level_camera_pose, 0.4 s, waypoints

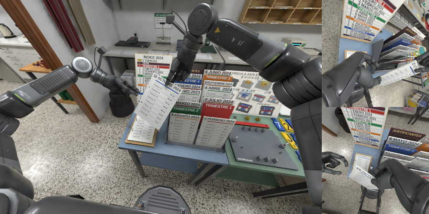R 29 245 386, -53 72 -44, 25 63 73, 0, tips 15 40 124, 24 55 125, 6 54 125, -10 43 56, -22 42 51. L -125 311 406, 82 30 -49, -21 -64 -74, 32, tips 15 -23 124, 24 -70 125, 6 -71 125, -10 -40 66, -22 -39 60. Base. Head 8 45. Camera 600, 0 71 70, 100 0 0
R507561346447572456525563573000t500500500i500500500m500500500r500500500l500500500 L469578352582530451479436426032t500500500i500500500m500500500r500500500l500500500 B500500500 E500500

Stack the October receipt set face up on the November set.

R506561347445571456525564572000t502521491i497491496m499490494 L472573351580529447471442424032i500499500
